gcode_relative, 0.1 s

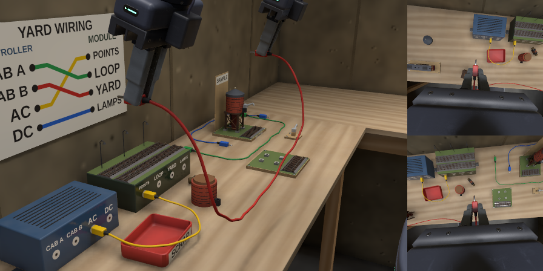R 490 -113 328, 34 0 -94, 0 -100 0, 12. L 491 327 328, 34 0 -94, 0 -100 0, 12. Base. Camera 178 754 454, 44 -84 -33, -89 -46 0

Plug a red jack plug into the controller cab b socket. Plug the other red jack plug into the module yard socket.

T1 G91 G1 X0.0 Y0.0 Z0.0 A0.0 B0.0 C0.0 S0.0
T2 G91 G1 X0.0 Y0.0 Z0.0 A0.0 B0.0 C0.0 S0.0
